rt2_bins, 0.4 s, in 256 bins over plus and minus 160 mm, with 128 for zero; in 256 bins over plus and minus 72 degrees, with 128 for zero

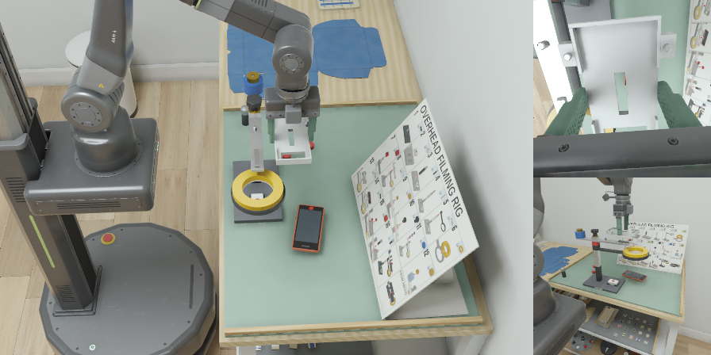R 501 -132 290, 1 0 -100, 100 1 1, 73. Base. Camera 411 -1125 1285, 2 66 -75, 100 -4 -1

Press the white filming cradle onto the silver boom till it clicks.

0 123 122 138 128 128 128 108 128 128 128
